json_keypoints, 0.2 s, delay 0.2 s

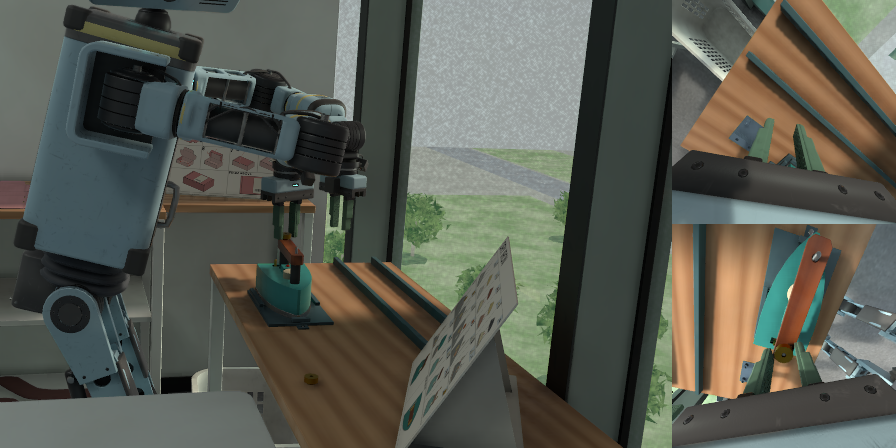R 327 22 951, 1 0 -100, -80 -60 -1, 30. L 471 208 933, 0 0 -100, 60 -80 0, 28. Base. Camera 160 -1873 1394, 14 97 -21, 99 -13 6
{"right": {"points": [326.0, 22.1, 1071.0, 347.1, 37.5, 951.2, 307.0, 7.2, 950.8]}, "left": {"points": [470.8, 208.3, 1053.3, 485.3, 189.0, 933.3, 456.4, 227.8, 933.3]}, "base": [0.0, 0.0, 0.000]}

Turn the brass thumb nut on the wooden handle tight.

{"right": {"points": [326.8, 21.8, 1070.9, 333.8, 38.4, 951.1, 320.9, 6.7, 950.8]}, "left": {"points": [470.9, 208.4, 1053.3, 485.4, 189.2, 933.3, 456.4, 227.9, 933.3]}, "base": [0.1, -0.1, 0.000]}
